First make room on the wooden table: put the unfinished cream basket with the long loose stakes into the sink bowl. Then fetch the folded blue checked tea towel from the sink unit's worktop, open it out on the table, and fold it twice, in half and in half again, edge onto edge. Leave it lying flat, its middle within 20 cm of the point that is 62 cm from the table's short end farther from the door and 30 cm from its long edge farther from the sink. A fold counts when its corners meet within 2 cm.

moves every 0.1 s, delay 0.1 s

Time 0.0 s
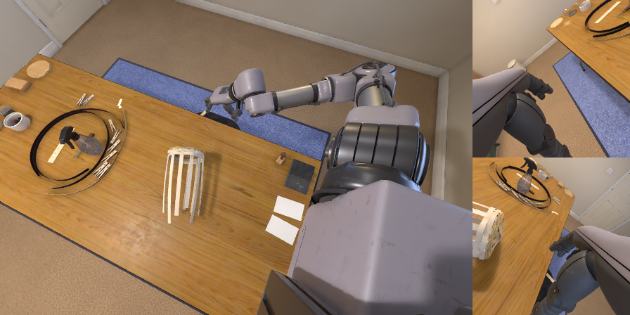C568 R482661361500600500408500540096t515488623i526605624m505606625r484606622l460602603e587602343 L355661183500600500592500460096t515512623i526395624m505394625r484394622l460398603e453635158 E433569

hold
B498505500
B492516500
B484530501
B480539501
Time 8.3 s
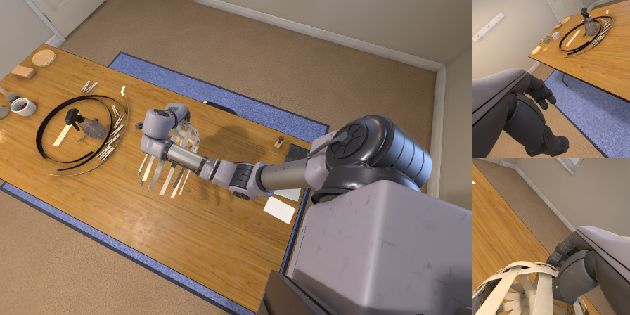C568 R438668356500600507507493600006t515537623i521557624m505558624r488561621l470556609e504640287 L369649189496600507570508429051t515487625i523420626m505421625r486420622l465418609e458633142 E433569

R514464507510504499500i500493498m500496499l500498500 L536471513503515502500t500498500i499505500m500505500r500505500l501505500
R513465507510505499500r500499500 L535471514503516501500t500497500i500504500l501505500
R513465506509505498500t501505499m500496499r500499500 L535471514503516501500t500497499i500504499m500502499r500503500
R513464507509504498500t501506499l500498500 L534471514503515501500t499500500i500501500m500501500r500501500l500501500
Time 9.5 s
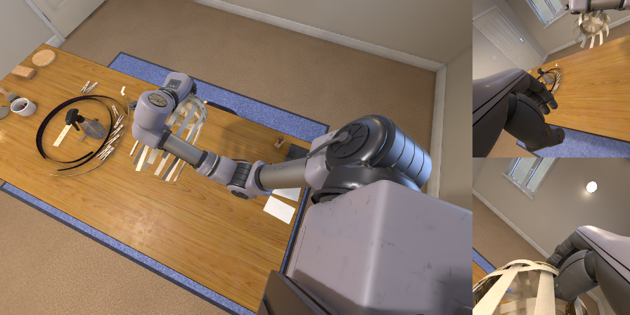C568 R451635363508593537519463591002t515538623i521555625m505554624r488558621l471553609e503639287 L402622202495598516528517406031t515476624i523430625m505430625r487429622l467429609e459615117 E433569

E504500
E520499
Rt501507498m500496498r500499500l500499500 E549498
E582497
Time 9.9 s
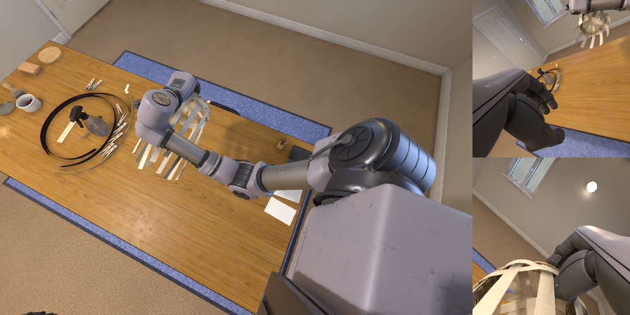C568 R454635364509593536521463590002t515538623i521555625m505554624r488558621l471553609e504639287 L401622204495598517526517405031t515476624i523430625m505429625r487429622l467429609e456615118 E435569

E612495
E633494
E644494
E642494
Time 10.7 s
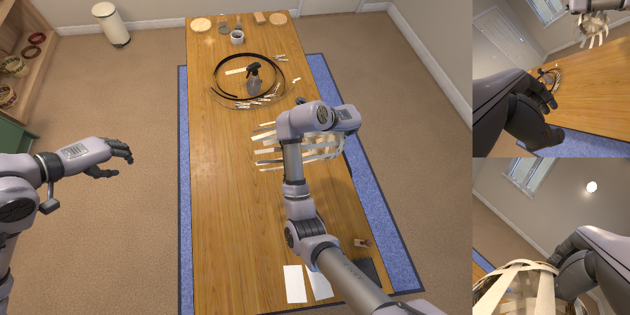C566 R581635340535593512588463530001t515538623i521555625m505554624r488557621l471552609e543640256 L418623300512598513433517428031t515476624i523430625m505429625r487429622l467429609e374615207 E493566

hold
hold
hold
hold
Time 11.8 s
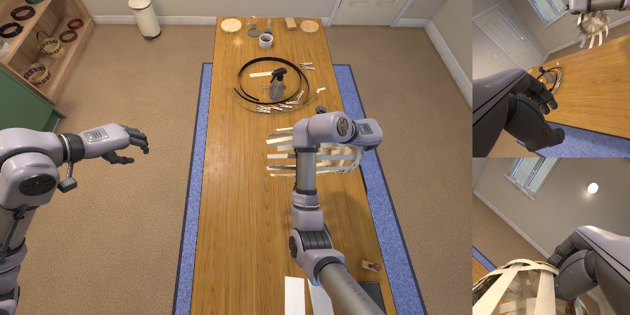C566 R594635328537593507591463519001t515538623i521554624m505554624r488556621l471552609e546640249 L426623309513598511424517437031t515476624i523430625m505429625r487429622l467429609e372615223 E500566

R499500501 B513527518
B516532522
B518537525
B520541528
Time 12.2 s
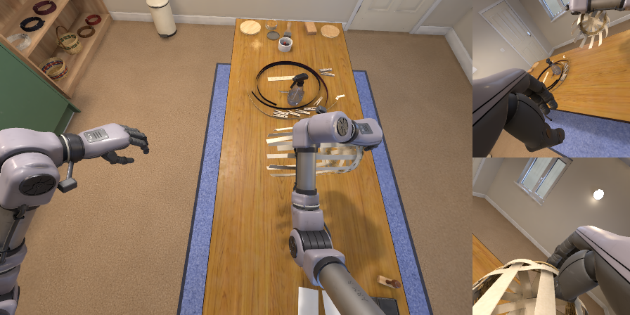C566 R594635328537593507591463519001t515538623i521554624m505553624r488556621l471552609e547640248 L426623309513598511424517437031t515476624i523430625m505429625r487429622l467429609e373615223 E500566

B522545530
B524550534
B525553536
B526556538
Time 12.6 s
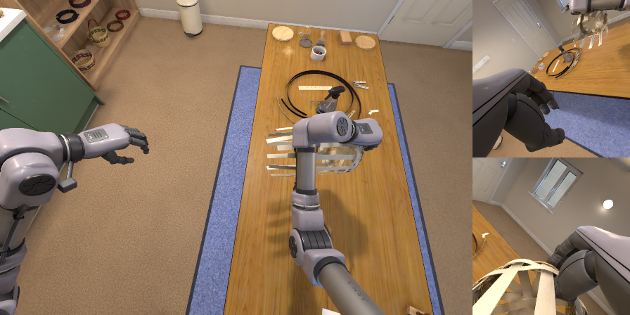C566 R594635328537593507591463519001t515538623i521554624m505553624r488556621l471552609e548640247 L426623309513598511424517437031t515476624i523430625m505429625r487429622l467429609e374615223 E500566

B528560540
B529562541
B529563542
B530564544
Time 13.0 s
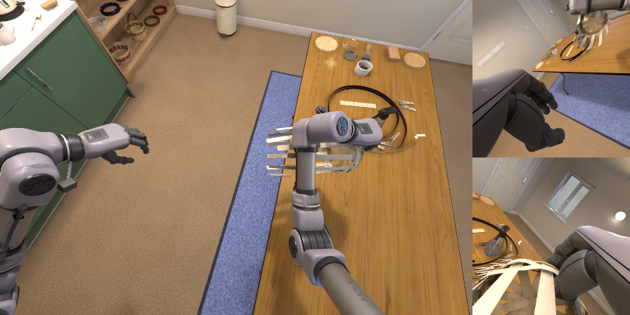C566 R594635328537593507591463519001t515538623i521554624m505553624r488556621l471552609e549640247 L426623309513598511424518437031t515476624i523430625m505429625r487429622l467429609e375615223 E500566

B531566545
B531565544
B531566544
B529564543
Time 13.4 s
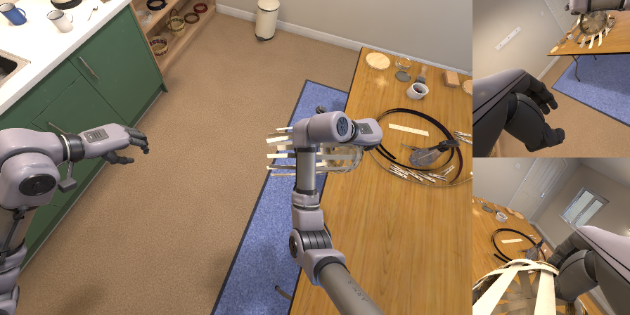C566 R594635328537593507591463519001t515538623i521554624m505553624r488556621l471552609e549640247 L426623309513598511424517437031t515476624i523430625m505429625r487429622l467429609e375615223 E500566

B529564543
B529561541
B529560540
B527556538
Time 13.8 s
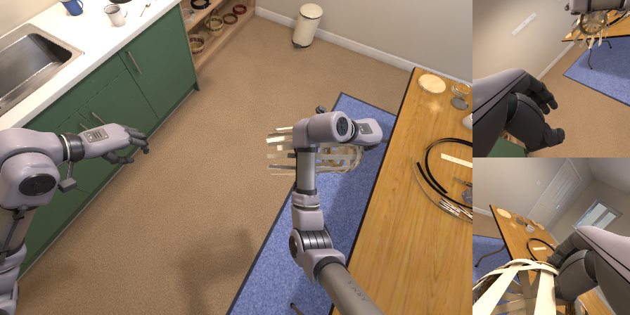C566 R594635328537593507591463519001t515538623i521554624m505553624r488556621l471552609e549640247 L426623309513598511424517437031t515476624i523430625m505429625r487429622l467429609e375615223 E500566

B525554537
B524552535
B523548532
B521543529
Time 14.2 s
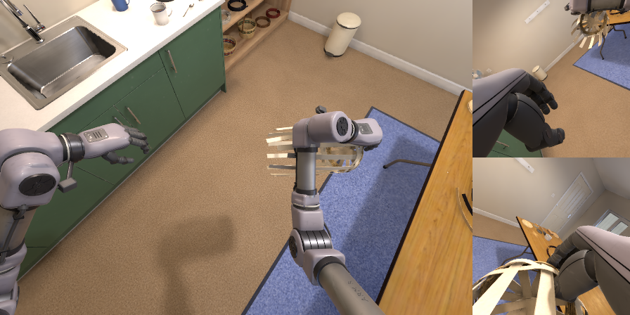C566 R594635328537593507591463519001t515538623i521554624m505553624r488556621l471552609e548640248 L426623309513598511424517437031t515476624i523430625m505429625r487429622l467429609e374615223 E500566

B518537526
B516534523
B515530520
B512524516
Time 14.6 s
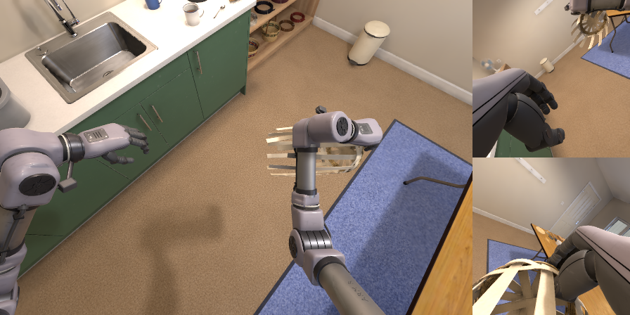C566 R594635328537593507591463519001t515538623i521554624m505553624r488556621l471552609e547640248 L426623309513598511424517437031t515476624i523430625m505429625r487429622l467429609e373615223 E500566

B509518513
R501500499500500501500 B506512509
B504507505
hold
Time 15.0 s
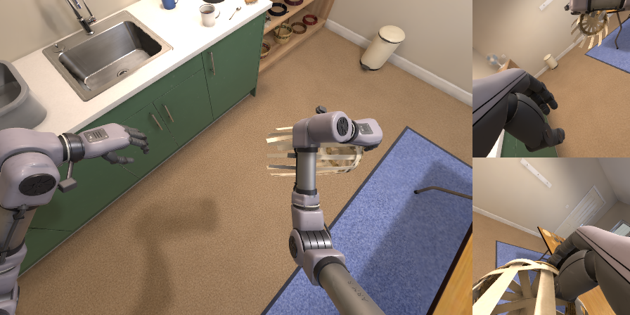C566 R594636328536593507591463519001t515538623i521554624m505553624r488556621l471552609e545640250 L426623309513598511424517437031t515476624i523430625m505429625r487429622l467429609e371615223 E500566

B504501502
B510503506
B517506510
B523508514
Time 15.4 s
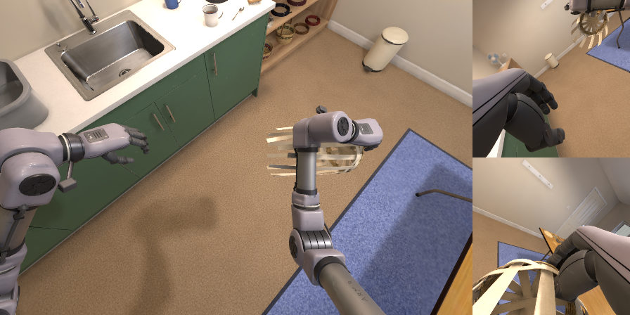C566 R594635328536593507591463519001t515538623i521554624m505553624r488556621l471552609e545640250 L427623309513598511424517437031t515476624i523430625m505429625r487429622l467429609e371615223 E500566

B528509518
B532511521
B537513524
B542515527
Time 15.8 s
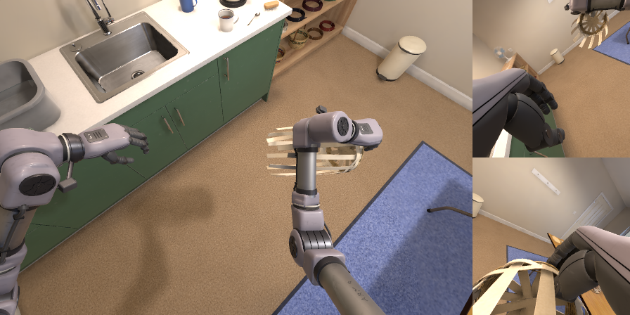C566 R594635328536593507591463519001t515538623i521554624m505553624r488556621l471552609e546640247 L426623309513598511424517437031t515476624i523430625m505429625r487429622l467429609e372615222 E500566

B548516530
B551517532
B555519535
B558521537
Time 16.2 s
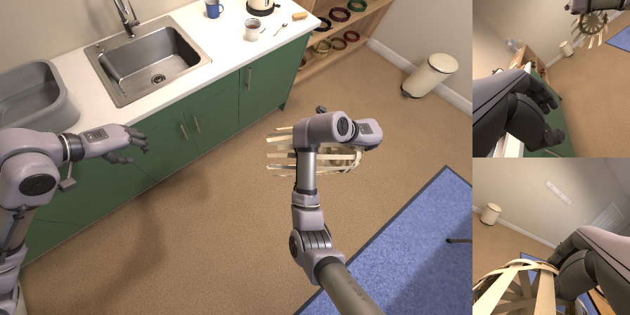C566 R594635328536593507591463519001t515538623i521554624m505553624r488556621l471552609e545640250 L426623309513598511424517437031t515476624i523430625m505429625r487429622l467429609e371615223 E500566

B560522538
B564523541
B565523542
B567524543
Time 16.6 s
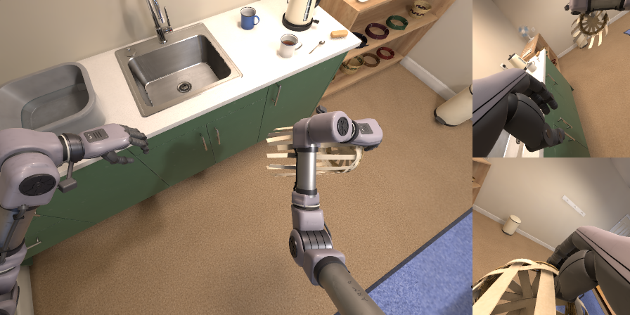C566 R594635328536593507591463519001t515538623i521554624m505553624r488556621l471552609e547640245 L426623309513598511424518437031t515476624i523430625m505429625r487429622l467429609e373615221 E500566

B568525543
B567524542
Rt500506498m500496498r500499500 B566524543
B567524544
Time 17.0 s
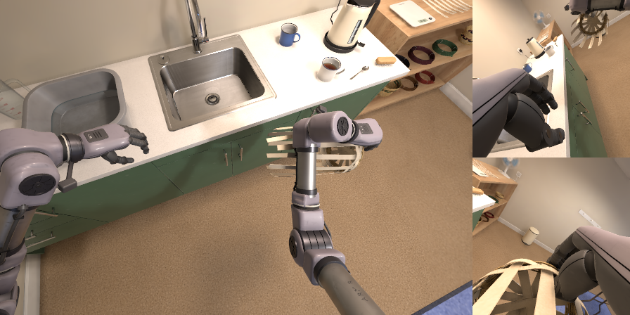C566 R594635328536593507591463519001t515538623i521554624m505553624r488556621l471552609e547640245 L427623309513598511424517437031t515476624i523430625m505429625r487429622l467429609e373615221 E500566

B565523541
B565523541
B564523541
B560521538
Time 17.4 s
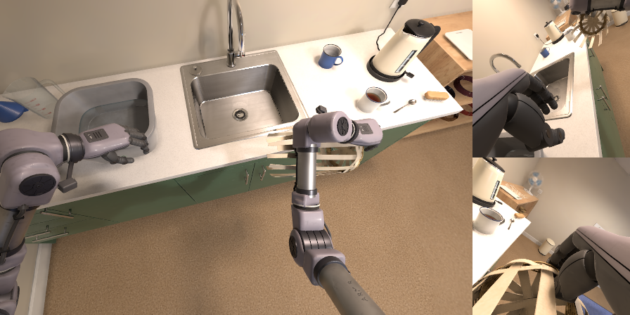C566 R594635328536593507591463519001t514538623i521554624m505553624r488556621l471552609e545640250 L426623309513598511424518437031t515476624i523430625m505429625r487429622l467429609e371615223 E500566

B557520536
B552519533
B549517531
B545516529
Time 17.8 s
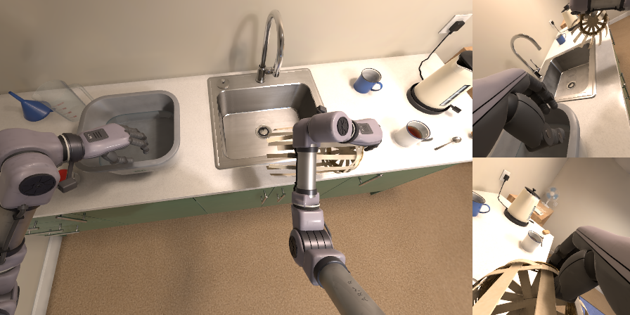C566 R594635328536593507591463518001t514538623i521554624m505553624r488556621l471552609e547640247 L426623309513598511424517437031t515476624i523430625m505429625r487429622l467429609e372615222 E500566

B541514527
B536512523
B531510520
B526509516
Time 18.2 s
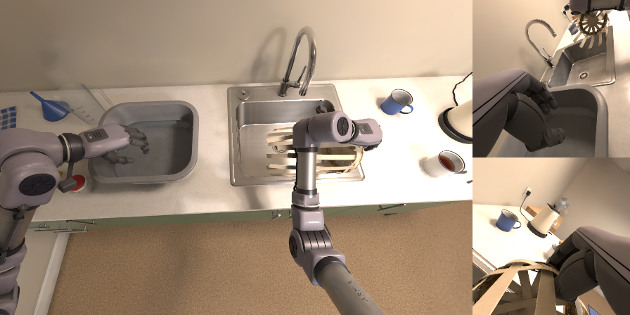C566 R594635328536593507591463518001t514538623i521554624m505553624r488556621l471552609e545640250 L426623309513598511424517437031t515476624i523430625m505429625r487429622l467429609e371615223 E500566

B520507513
B514505509
B508502505
hold
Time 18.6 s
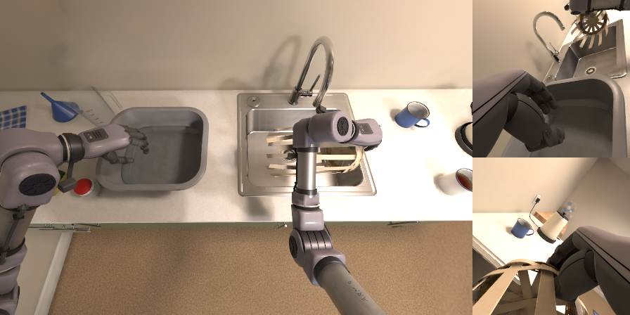C566 R594635328536593507591463518001t514538623i521554624m505553624r488556621l471552609e545640249 L426623309513598511424517437031t515476624i523430625m505429625r487429622l467429609e371615223 E500566

hold
hold
Rt502507499m500497499r500499500
hold
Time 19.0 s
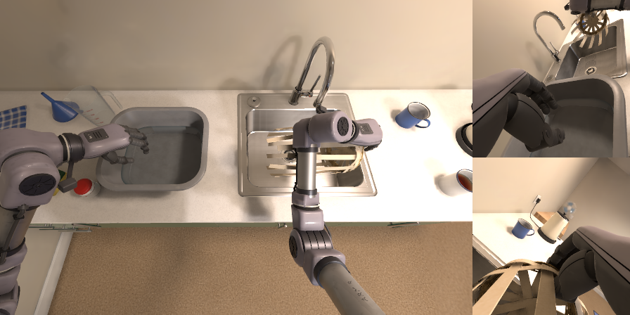C566 R594635328536593507591463519001t514538623i521554624m505553624r488555621l471552609e545640250 L426623309513598511424517437031t515476624i523430625m505429625r487429622l467429609e371615223 E500566

hold
hold
R500507501500500501500
R501516501
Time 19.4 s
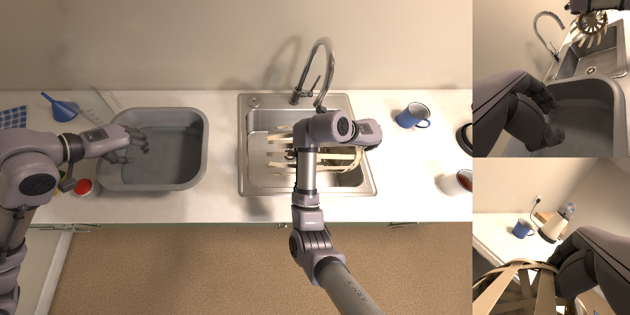C566 R594636328536593507591463518001t515538623i521555625m505554624r489555621l471552609e545640250 L426623309513598511424517437031t515476624i523430625m505429625r487429622l467429609e371615223 E500566

R502528502499500502500
R503538504499500504500
R503545506500501504500
R502551508500501504500
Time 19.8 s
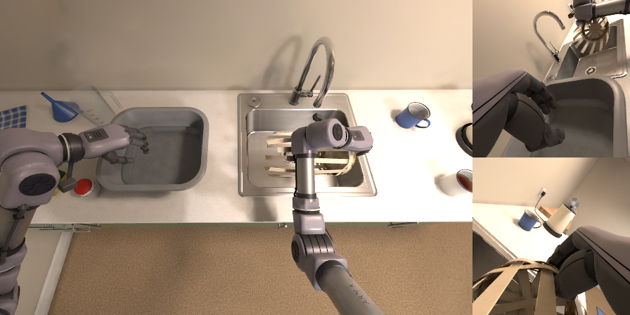C566 R595650329532594506593467519001t515538623i521555625m505554624r489555621l471552609e547642247 L426623309513598511424517437031t515476624i523430625m505429625r487429622l467429609e371615223 E500566

R501551511499501505500t501507498m500495498r500498499l500499500
R501550514499501505500
R501546514500501504500
R500543511500500504500
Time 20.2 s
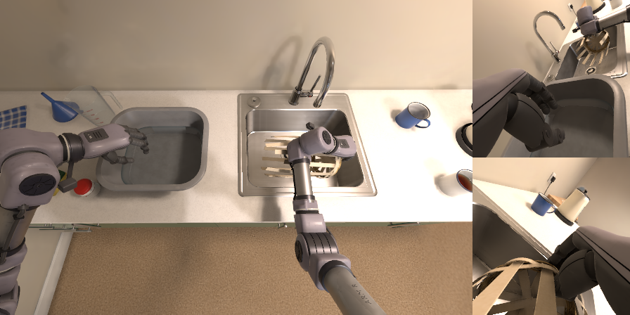C566 R595673335526596504595473517001t515538623i521554625m505553624r489555621l471551609e549642247 L426623309513598511424517437031t515476624i523430625m505429625r487429622l467429609e371615223 E500566

R500534507500500503500
R501527504500500502500
R500518502500500502500
R500511500
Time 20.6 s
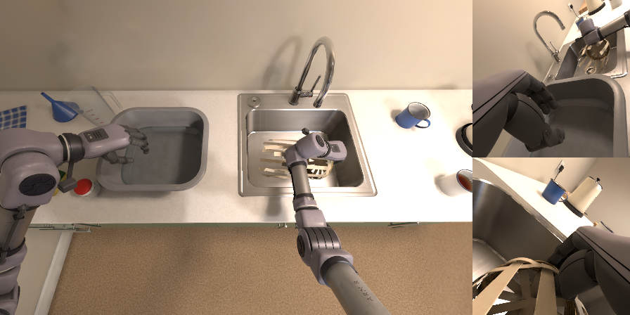C566 R595687337523597504596477517001t515538623i521554625m505553624r489554621l471551609e550640250 L426623309513598511424517437031t515476624i523430625m505429625r487429622l467429609e371615223 E500566

R500504501t500505498i500494498m500497498
Rt500503499i500495499m500498499r500499500
hold
Rt501504499i500496499
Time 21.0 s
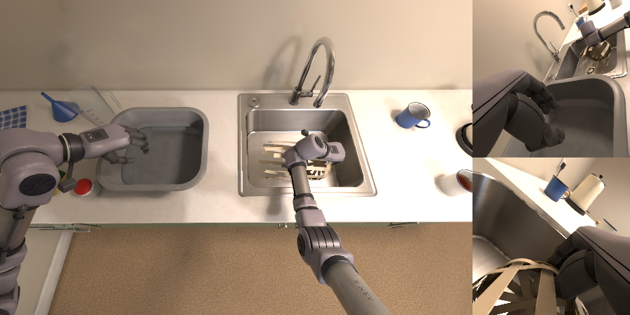C566 R595689338522597504596477517001t515537623i521554625m505553624r489554621l471551609e551640250 L426623309513598511424517437031t515476624i523430625m505429625r487429622l467429609e371615223 E500566

hold
R500501500
R500503500
R500505500
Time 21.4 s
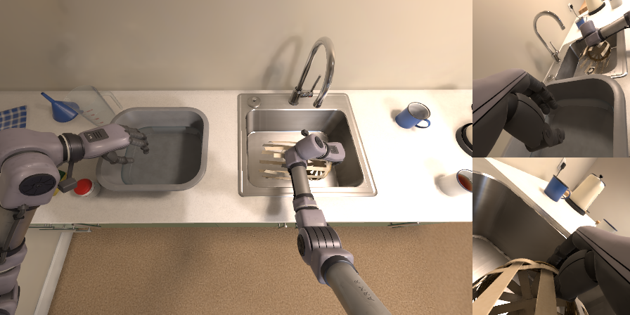C566 R595689337522597504596477517002t515537623i521554625m505553624r489554621l471551609e551640250 L426623309513598511424517437031t515476624i523430625m505429625r487429622l467429609e371615223 E500566

R500505500
R500505500
R500506500
R500506500
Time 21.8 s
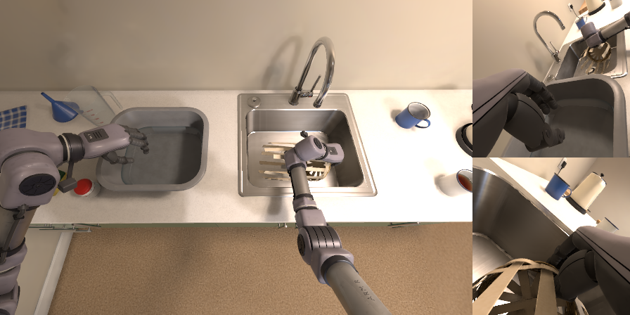C566 R595692337522597504596477517002t515537623i521554625m505553624r489554621l471551609e551640251 L426623309513598511424517437031t515476624i523430625m505429625r487429622l467429609e371615223 E500566

R501505500
R501505500
R500505499
R499504500
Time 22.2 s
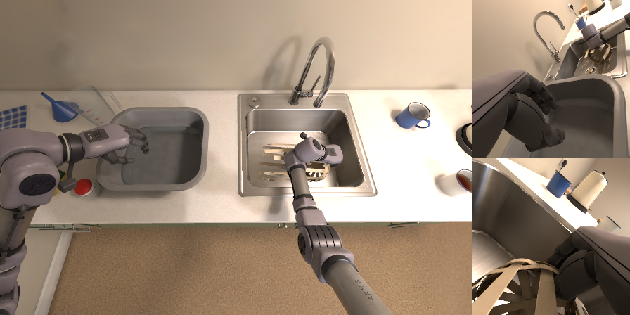C566 R596694337522597504596477517002t515537623i521554625m505553624r489554621l471551609e551640251 L426623309513598511424517437031t515476624i523430625m505429625r487429622l467429609e371615223 E500566

hold
R500499500t500505499i500495498m500497499l500499500
hold
hold
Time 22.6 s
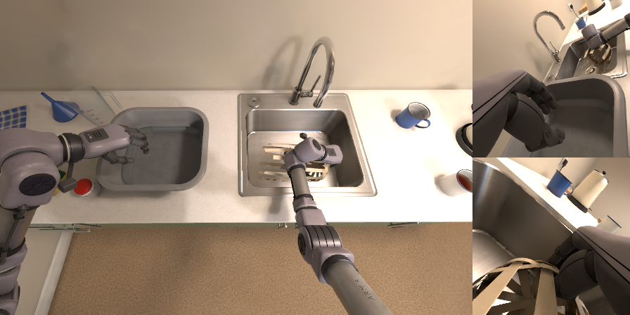C566 R595694337522597504596478517001t515538623i521554625m505553624r489554621l471551610e551640251 L426623309513598511424517437031t515476624i523430625m505429625r487429622l467429609e371615223 E500566

hold
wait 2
Rt501503499i500497499m500499499
Rt501500500i500499500m500499500
Rt500499500i500501500m500501500r500501500l500501500
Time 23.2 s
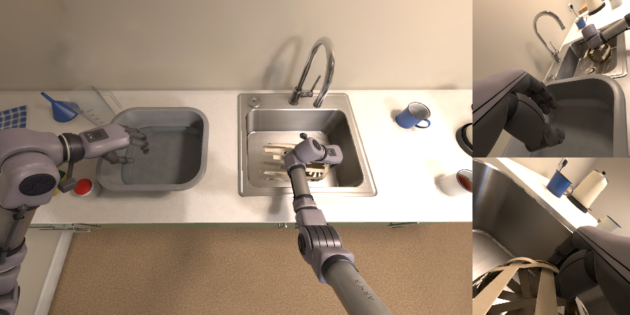C566 R596694337522597504596477517000t515538624i521554625m505553624r489554621l471550610e551640251 L426623309513598511424517437031t515476624i523430625m505429625r487429622l467429609e371615223 E500566

hold
Rt500499500i500501500m500502500r500502500l500502500
Rt500499500i500501500r500502500l500502500
Rt500495500i500505500m500505500r500506500l499505500
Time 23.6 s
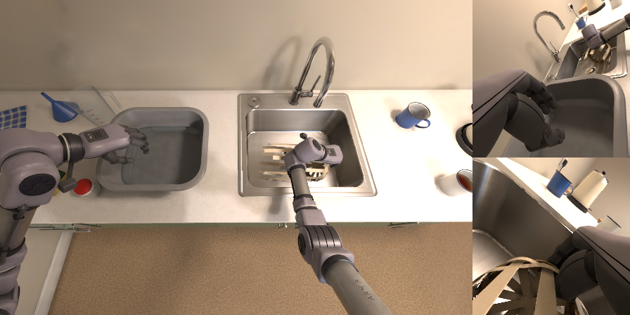C566 R596694337522597504596478517004t515536624i521556625m505554624r489555621l471551609e551640251 L426623309513598511424517437031t515476624i523430625m505429625r487429622l467429609e371615223 E500566

Rt500489500i501510500m500510500r499509500l498511500
Rt500486500i501512500m500513500r499512500l497514500
Rt500488501i501513501m500513501r499513500l497516500
Rt500489501i501512501m500512501r499511500l498512500
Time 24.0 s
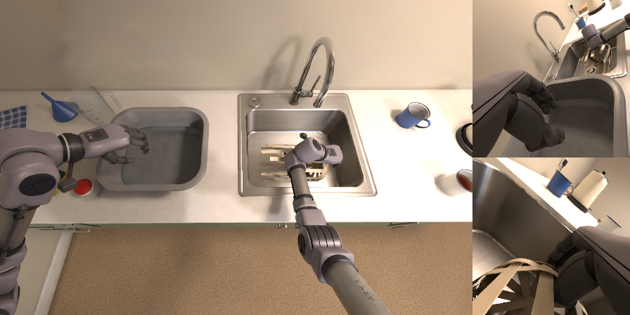C566 R596694337522597504596478517019t515529624i522563625m505562624r488563621l469560610e551640251 L426623309513598511424517437031t515476624i523430625m505429625r487429622l467429609e371615223 E500566

Rt500491500i501510500m500511500r499510500l497512500
Rm500507500l498508500
Rr500504500
hold
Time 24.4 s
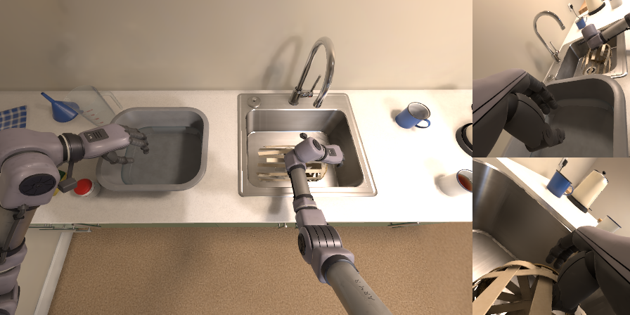C566 R596694337522597504596478517047t515515624i523577626m505577625r487577621l466577610e551640251 L426623309513598511424517437031t515476624i523430625m505429625r487429622l467429609e371615223 E500566

hold
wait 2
R499496500
R498490499
R497483499
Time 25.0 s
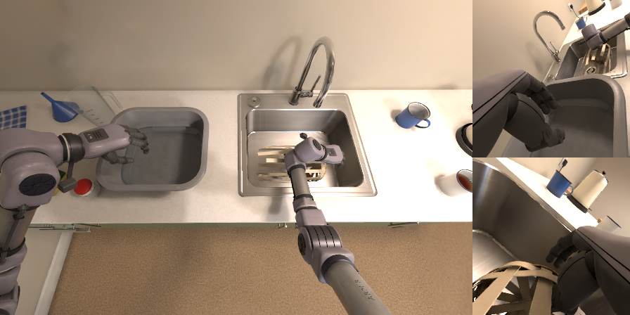C566 R595694337522597504596478517051t515513624i523579625m505579625r486580621l465579610e551640251 L426623309513598511424517437031t515476624i523430625m505429625r487429622l467429609e371615223 E500566

R496477499500499500500t500502500i500498500m500498500r500499500l500499500
R496471498500496500500t500506500i500495500m500495500r500495500l501496500
R497469496499493501500
R498468493499489501500t500499500i500495500m500495500r500495500l501496500
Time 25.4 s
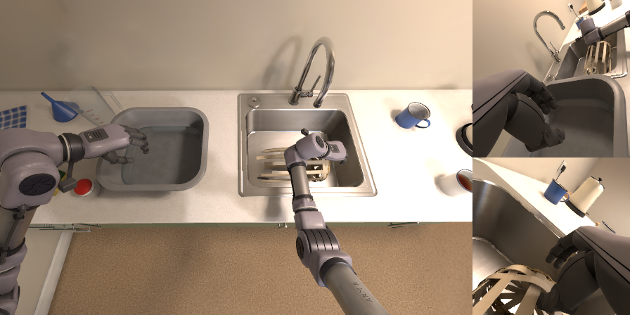C566 R594686337522597505596478518049t515514624i523578625m505578625r486579621l465579610e550641248 L426623309513598511424517437031t515476624i523430625m505429625r487429622l467429609e371615223 E500566

R499468492499485501500t501500500i500499500m500499500r500495500l501496500
R500467490499483501500t501505500i500498500m500499500l501496500
R501467490499483501500t500501500m500499500r500500501l500500499
R500468489499483502500t500503500i500497500m500497500r500499500l500499500
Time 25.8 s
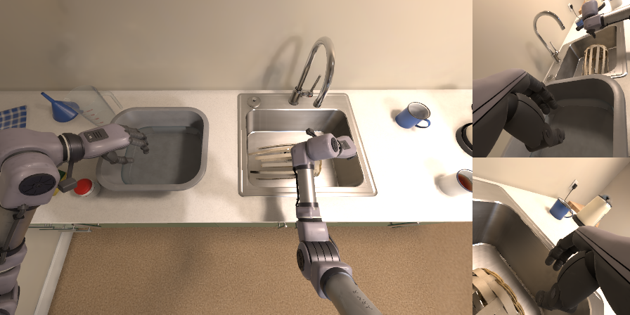C566 R593669333519598508590480540040t515518624i523573625m505573625r487571621l467572610e551645240 L426623309513598511424517437031t515476624i523430625m505429625r487429622l467429609e371615223 E500566

R499469489499482502500t499500500i500499500m500500501r500499500
R498474491499482501500t500507499i500497499m500499499
R496477492498482501500t500501500i500499500m500499500
R494482493497482501500m500499500
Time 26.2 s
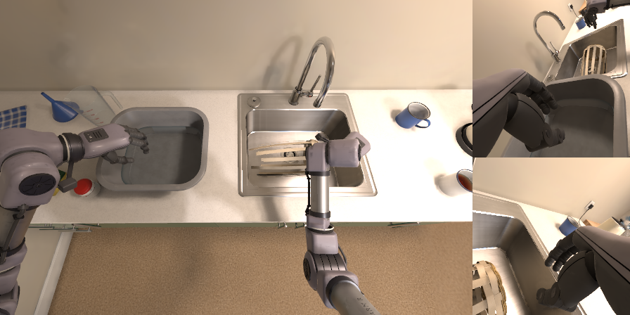C566 R592656329514598511576482563035t515521624i523570625m505572625r487571622l467572610e555647235 L426623309513598511424517437031t515476624i523430625m505429625r487429622l467429609e371615223 E500566

R493485495498482500500t500504500i500498500m500498500
R493487495498482500500t500501500i500501500m500499500
R493488495497482501500i500501500
R493488495497482501500m500501500
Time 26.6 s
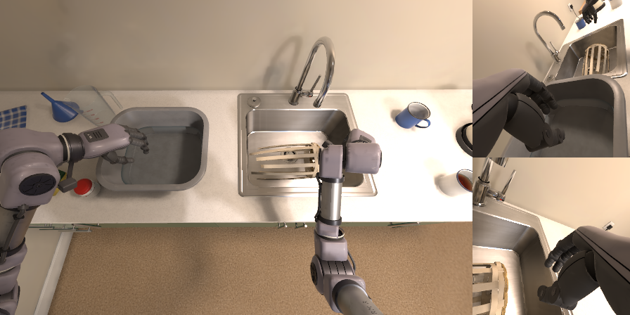C566 R589649326511599511556485581030t515524624i522569625m505570625r487571622l467572610e560648233 L426623309513598511424517437031t515476624i523430625m505429625r487429622l467429609e371615223 E500566

R492488494498482501500
R492488494498483501500
R493488495497482501500
R493487496497482501500
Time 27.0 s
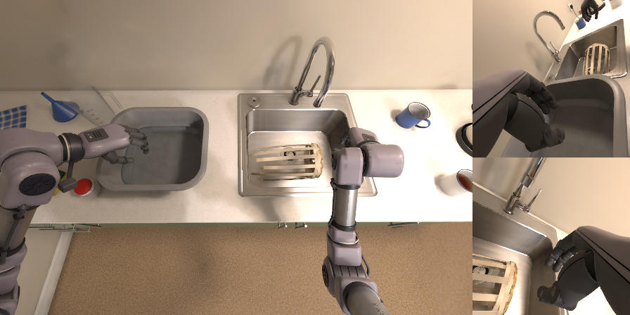C566 R586644324507599510532488594032t515523624i523570625m505571625r487571622l467572610e568647231 L426623309513598511424517437031t515476624i523430625m505429625r487429622l467429609e371615223 E500566

R493487495498482501500
R492488495498483501500
R493488495497483501500
R493488495497482501500
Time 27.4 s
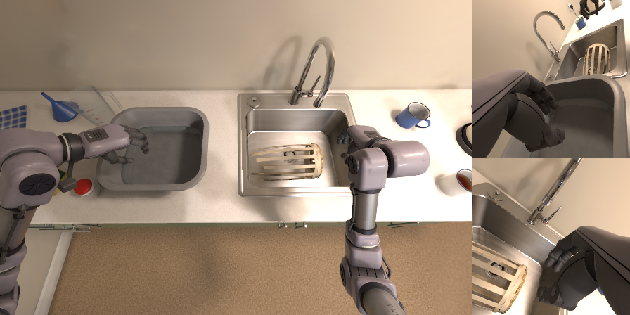C566 R582638321504600508505492600032t515523624i523570625m505571625r487571622l467572610e579644232 L426623309513598511424517437031t515476624i523430625m505429625r487429622l467429609e371615223 E500566

R493487495498482501500
R492488495498482501500
R492488495498482501500
R492488495498483501500
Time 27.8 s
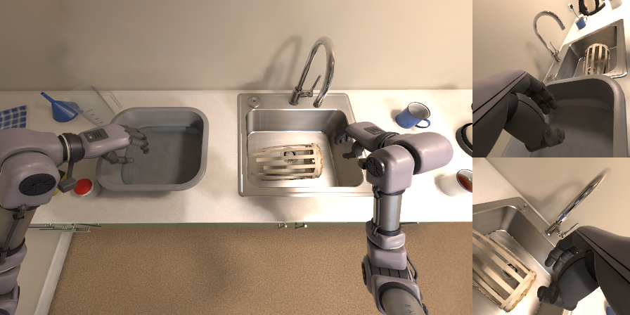C566 R579633319502600505481496598032t515523624i523570625m505571625r487571622l467572610e591638232 L426623309513598511424517437031t515476624i523430625m505429625r487429622l467429609e371615223 E500566

R493488496497483501500
R493488496497484501500
R494490497498486501500
R495493497499489500500
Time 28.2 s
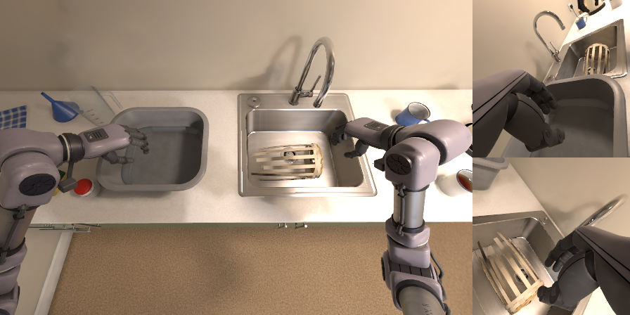C566 R576628317501600501455499589032t515523624i523570625m505571625r487571622l467572610e599632235 L426623309513598511424517437031t515476624i523430625m505429625r487429622l467429609e371615223 E500566

R497495498499493500500
hold
hold
hold
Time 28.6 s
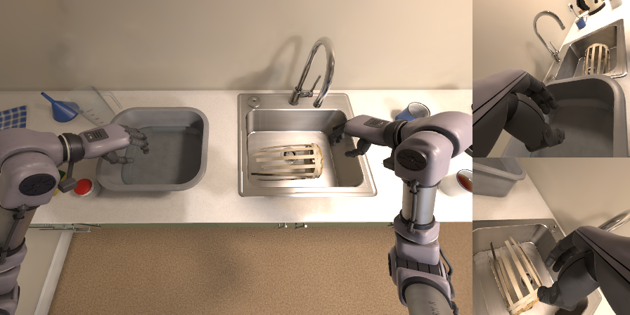C566 R574625316501600500443501582032t515523624i523570625m505571625r487571622l467572610e601630237 L426623309513598511424517437031t515476624i523430625m505429625r487429622l467429609e371615223 E500566

hold
B500505506
B500514517
B500525530
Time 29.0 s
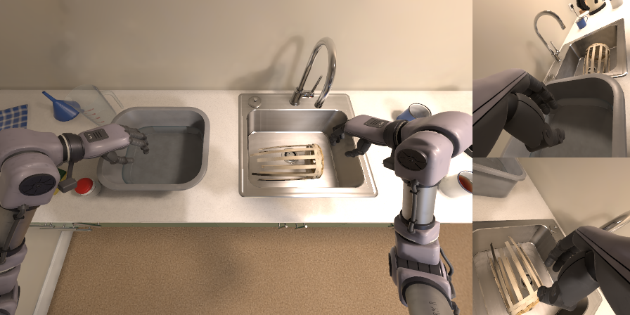C566 R574625316501600500443501582032t515523624i523570625m505571625r487571622l467572610e601630237 L427623309513598511424517437031t515476624i523430625m505429625r487429622l467429609e371615223 E500566

B500535541
B500543551
B499550560
B498555567
